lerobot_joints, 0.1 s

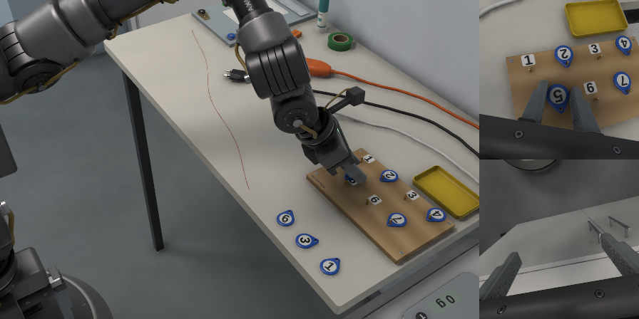R joints 131 -17 -122 76 -53 48 -172, 504 85 118, 0 0 -100, 0 100 0, 110. L joints -28 122 2 104 -57 -17 4, 458 697 44, 25 56 -79, 91 -42 0, 31. Torso joints 605. Camera 954 127 755, -61 39 -69, 54 84 -1
{"right_j1.pos": 130.7, "right_j2.pos": -17.1, "right_j3.pos": -122.5, "right_j4.pos": 76.0, "right_j5.pos": -53.2, "right_j6.pos": 48.0, "right_j7.pos": -172.2, "right_grip.pos": 100, "left_j1.pos": -27.7, "left_j2.pos": 122.5, "left_j3.pos": 1.6, "left_j4.pos": 103.5, "left_j5.pos": -57.4, "left_j6.pos": -16.7, "left_j7.pos": 4.3, "left_grip.pos": 28, "t1.pos": 604.9}

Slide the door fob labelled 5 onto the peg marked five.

{"right_j1.pos": 130.7, "right_j2.pos": -17.1, "right_j3.pos": -122.5, "right_j4.pos": 76.0, "right_j5.pos": -53.2, "right_j6.pos": 47.9, "right_j7.pos": -172.2, "right_grip.pos": 100, "left_j1.pos": -27.9, "left_j2.pos": 122.3, "left_j3.pos": 1.6, "left_j4.pos": 103.7, "left_j5.pos": -57.2, "left_j6.pos": -17.0, "left_j7.pos": 4.5, "left_grip.pos": 0, "t1.pos": 604.9}
